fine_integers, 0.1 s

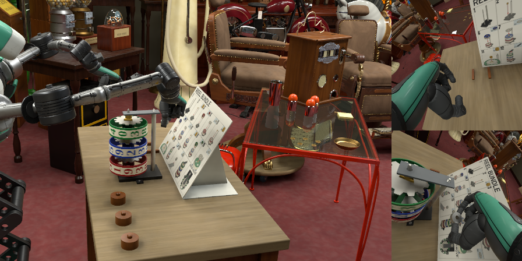R 636 -218 218, -4 2 -100, 45 89 0, 10, tips 18 29 106, 18 63 108, 7 45 62, -10 43 56, -22 42 51. L 502 127 211, 8 -15 -99, -90 -43 0, 18, tips 17 -23 107, 17 -70 108, 6 -43 74, -10 -41 66, -21 -39 59. Base. Camera 308 -1595 736, 28 89 -35, 96 -28 5
63587,-21789,21848,-7213,-30184,-138,954,1783,2931,10648,1830,6302,10812,654,4469,6234,-997,4326,5557,-2175,4165,5127,50171,12733,21118,25736,-16277,2244,1836,1655,-2343,10665,1682,-7047,10771,645,-4310,7367,-984,-4069,6640,-2133,-3912,5942,0,0,0

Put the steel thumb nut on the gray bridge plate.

63933,-17968,25527,-6222,-30327,-158,0,1765,3409,10352,1968,5401,10396,655,4421,6259,-1029,4274,5569,-2133,4150,5150,50190,12759,21122,25728,-16275,2248,1902,1710,-2257,10678,1684,-7053,10767,646,-4312,7378,-985,-4067,6649,-2106,-3924,5942,-1,4,0
